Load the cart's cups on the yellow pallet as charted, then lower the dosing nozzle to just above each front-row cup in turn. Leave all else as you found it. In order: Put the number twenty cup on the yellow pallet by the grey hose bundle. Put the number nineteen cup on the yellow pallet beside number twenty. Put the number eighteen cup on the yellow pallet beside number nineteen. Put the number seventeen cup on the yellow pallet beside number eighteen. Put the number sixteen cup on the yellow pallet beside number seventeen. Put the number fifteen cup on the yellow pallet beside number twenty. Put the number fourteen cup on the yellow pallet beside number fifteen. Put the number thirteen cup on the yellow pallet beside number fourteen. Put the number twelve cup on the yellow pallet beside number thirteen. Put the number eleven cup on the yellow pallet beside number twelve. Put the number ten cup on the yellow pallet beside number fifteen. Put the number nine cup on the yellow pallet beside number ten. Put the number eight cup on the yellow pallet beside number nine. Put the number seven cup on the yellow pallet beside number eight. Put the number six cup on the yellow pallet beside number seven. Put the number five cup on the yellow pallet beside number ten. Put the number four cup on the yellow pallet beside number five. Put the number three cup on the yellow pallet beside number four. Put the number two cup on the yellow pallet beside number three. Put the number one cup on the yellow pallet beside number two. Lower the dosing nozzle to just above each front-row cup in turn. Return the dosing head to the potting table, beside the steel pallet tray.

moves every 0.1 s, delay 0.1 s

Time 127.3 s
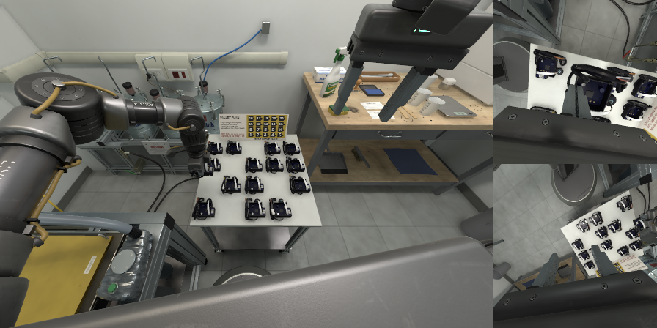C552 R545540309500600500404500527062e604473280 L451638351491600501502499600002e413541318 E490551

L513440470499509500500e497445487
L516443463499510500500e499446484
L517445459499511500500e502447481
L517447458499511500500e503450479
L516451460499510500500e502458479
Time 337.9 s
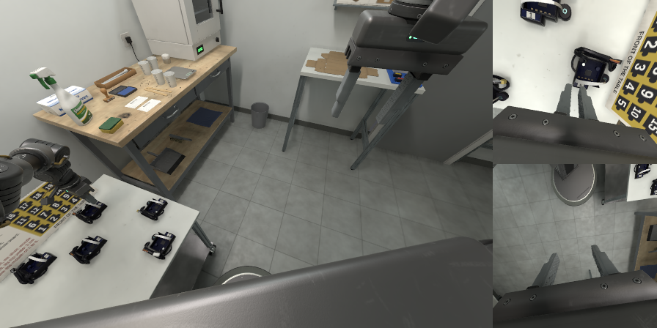C552 R545542309500600500404500527062e605474282 L330666331497600492406500535014e367569291 E491551

L493513481
L495520486
L498524492
L500525498
L501523500
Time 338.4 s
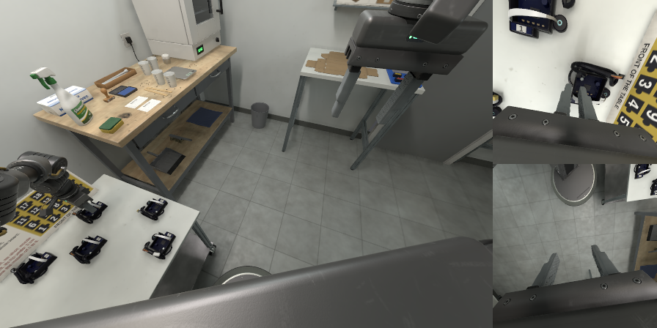C552 R545542309500600500404500527062e605474283 L328674325498600492407501536014e364573287 E491551

L500519500500500501486
L499511500
L500505500
L499501500500500500500
L500501500
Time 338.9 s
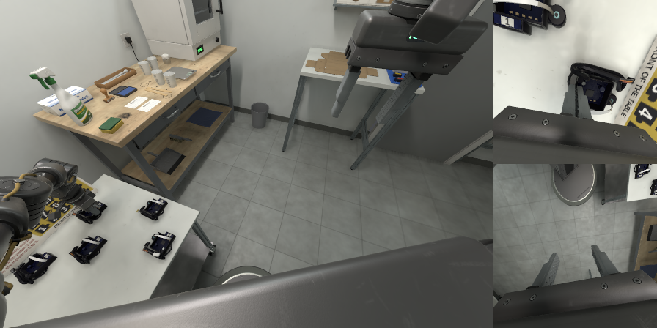C552 R545542309500600500404500527062e605474283 L328681325497600492407500536002e370582290 E491551

hold
hold
hold
L500490500
L500476500
L500457500
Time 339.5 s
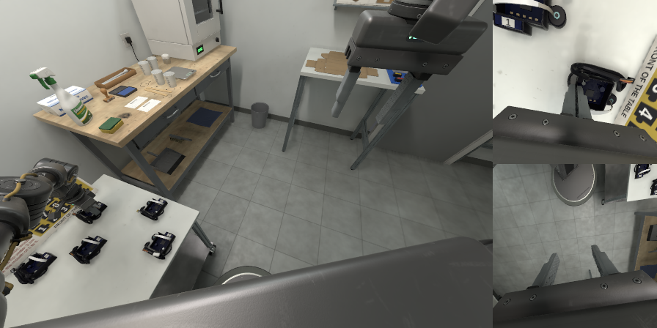C552 R545542309500600500404500527062e605474282 L328680325497600492407500536002e369581289 E490551

L501444499
L501435499
L502431500
L505430500e485451485
L512433500499501499500e490453487
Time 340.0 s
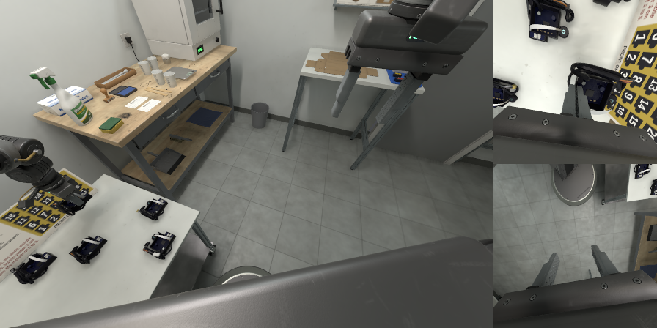C552 R545542309500600500404500527062e605474283 L328652325497600493407500536002e355558280 E491551

L527441498499505499500e491456484
L543450498499509500500e494460485
L557463497499512500500e497466488
L564473497499513500500e502469494
L568479497499513499500e506474501
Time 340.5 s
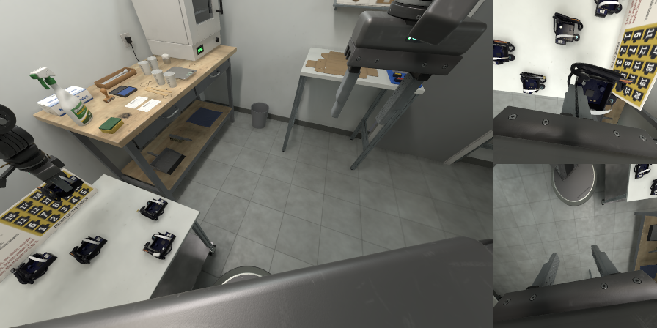C552 R545542309500600500404501527062e605474283 L343625325496600493411499546002e351537273 E491551

L568480498500513499500e510475507
L568480498500512499500e514475512
L568480497499512499500e518478518
L568480497499513499500e521479521
L568480497499513499500e528473524
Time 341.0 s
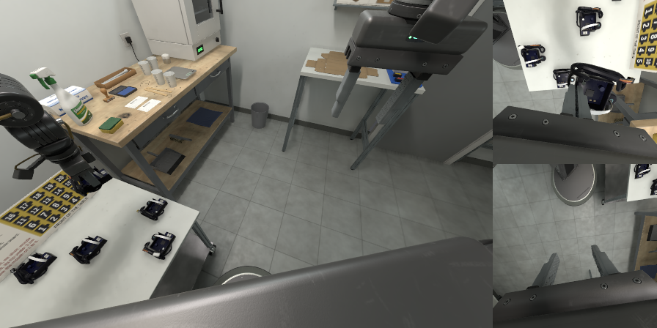C552 R545542309501600500404501527062e605474283 L377615323494600494423499564002e356525276 E491551

L568480498499513500500e533471526
L568480497499513500500e536475527
L569480497499513499500e538478526
L568480497499513499500e541479526
L568480497499513499500e545481526
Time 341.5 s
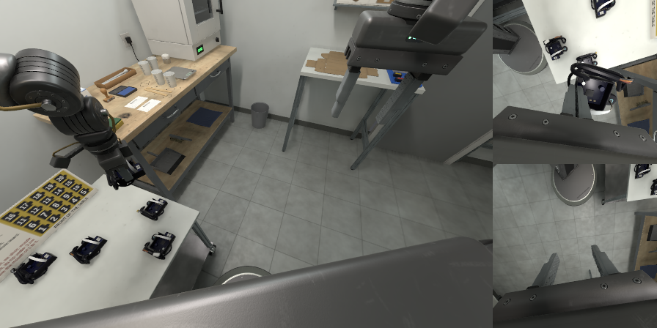C552 R545542309500600500404500527062e604474282 L410605322493600495440499580002e372512288 E491551

L568480497500513499500e548482524
L568481497500512500500e551482521
L568480498500513500500e555482519
L564481498499512500500e553484515
L557483498499511499500e547486510
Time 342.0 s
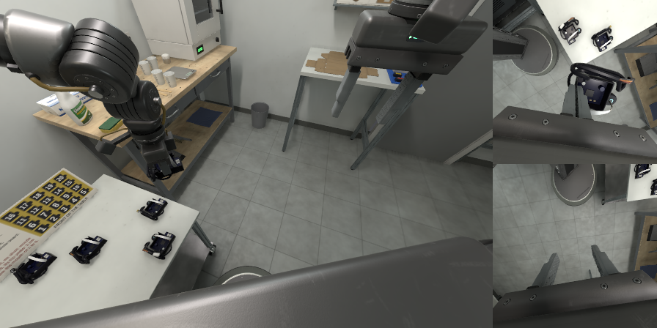C552 R545542309501600500404501527062e605474282 L444595320492600497459499591002e397502299 E491551

L544487498500508499500
L529491498500506499500
L514496499
L504499500500501500500
L500500500
